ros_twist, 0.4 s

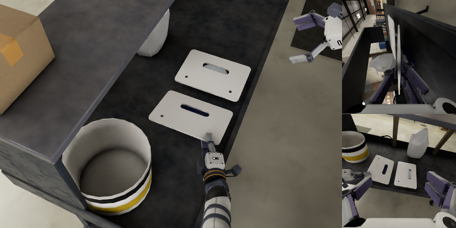R 380 -405 355, 80 2 -60, 13 -98 14, 120. L 519 -183 64, 42 -87 -24, -1 26 -96, 6. Camera 419 351 962, 23 -52 -82, -91 -41 1

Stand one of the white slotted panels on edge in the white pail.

right_twist: {linear: {x: 0.000, y: 0.000, z: 0.000}, angular: {x: 0.00, y: 0.00, z: 0.00}}
right_gripper: {position: 0.120}
left_twist: {linear: {x: 0.000, y: -0.015, z: 0.099}, angular: {x: 0.00, y: 0.00, z: 0.00}}
left_gripper: {position: 0.000}
